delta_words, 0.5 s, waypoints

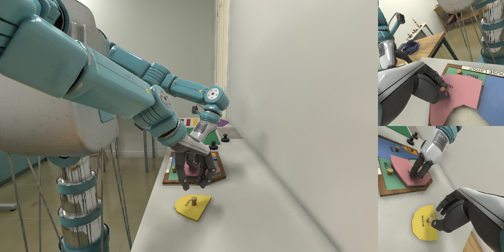R 8 253 487, 0 100 -1, 88 1 48, 24, tips 14 27 125, 21 66 125, 4 66 125. L 15 271 653, -3 99 10, 54 -6 84, 8, tips 15 -34 124, 21 -57 125, 4 -57 125. Base. Camera 319, 0 22 98, 100 1 0

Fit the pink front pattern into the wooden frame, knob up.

R down 17 tipaway 0 open 1t500500500i500500500m500501500 L right 1 down 4 tipaway 2 cw 1 tipright 1 close 8t500496499i500502499m500502499 B500500500
